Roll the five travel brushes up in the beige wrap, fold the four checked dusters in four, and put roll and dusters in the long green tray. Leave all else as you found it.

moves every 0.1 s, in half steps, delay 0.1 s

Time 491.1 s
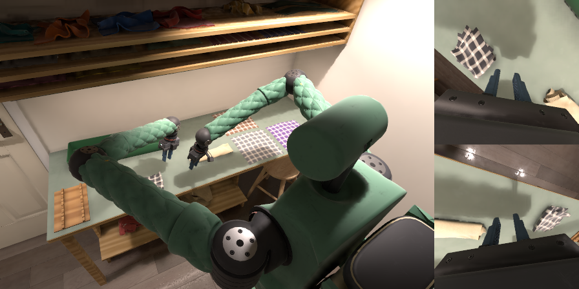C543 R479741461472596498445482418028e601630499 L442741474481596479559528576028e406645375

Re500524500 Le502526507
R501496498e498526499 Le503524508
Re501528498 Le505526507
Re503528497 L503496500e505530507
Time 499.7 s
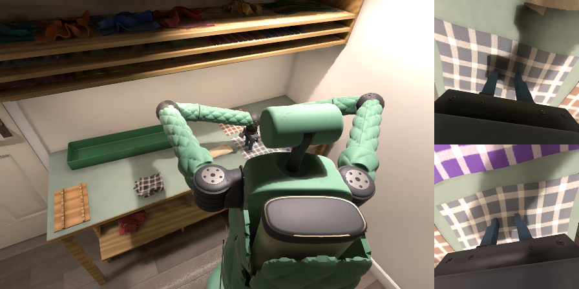C543 R593762540500600500543500410034e694651488 L563762526500600500457500590034e446674492

hold
R500502497500500500496 L498502499500500500496
hold
hold
R500502500500500500497 L500502497500500500497
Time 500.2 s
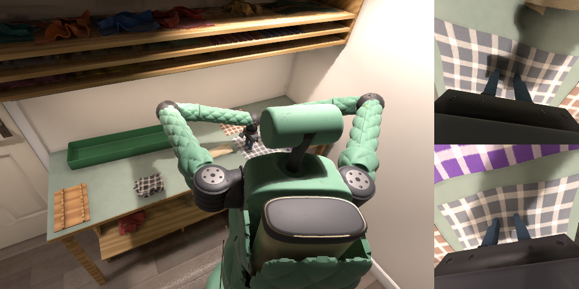C543 R593762540500600500543500410031e694651488 L563762526500600500457500590031e446674492

hold
hold
R500502497500500500497 L500502497500500500497
hold
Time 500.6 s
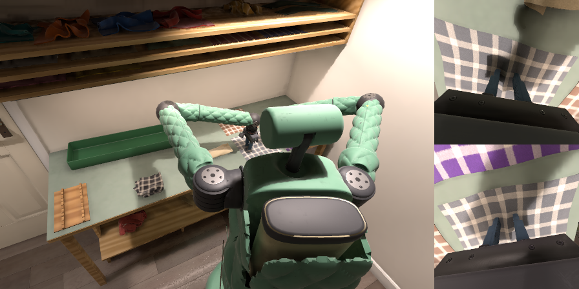C543 R593762540500600500543500410028e694651488 L563762526500600500457500590028e446674492

hold
hold
R500502497500500500497 L498502499500500500497
hold
R498502499500500500497 L498502499500500500497
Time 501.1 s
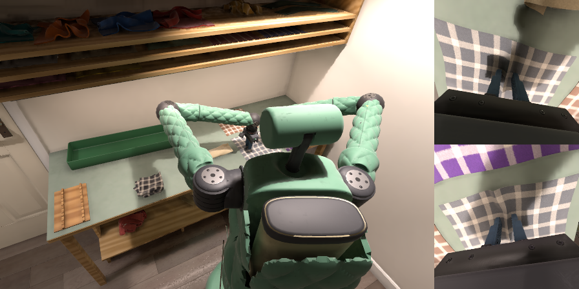C543 R593762540500600500543500410022e694652488 L563762526500600500457500590022e446674492

hold
R500502500500500500497 L500502497500500500497
hold
R500502497
